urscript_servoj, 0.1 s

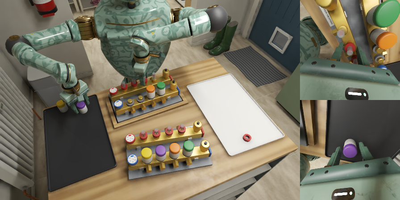R joints 119 62 -104 120 -117 104 -21, 457 -278 37, 0 0 -100, 71 -70 0, 55. L joints 133 17 -103 119 139 -89 12, 378 23 93, 1 0 -100, 94 -33 0, 41. Torso joints 216. Base. Camera 1056 15 767, -63 3 -78, 10 99 -4
servoj([2.0812, 1.0752, -1.8153, 2.0864, -2.0336, 1.8153, -0.3723]) # right
rq_move(128) # right
servoj([2.3247, 0.2924, -1.7914, 2.0705, 2.4332, -1.5468, 0.2130]) # left
rq_move(161) # left
set_torso([0.216])
set_base([0.000, 0.000, 0.0000])

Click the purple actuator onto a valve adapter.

servoj([2.0817, 1.0754, -1.8146, 2.0880, -2.0329, 1.8168, -0.3715]) # right
rq_move(247) # right
set_base([0.000, 0.000, -0.0002])
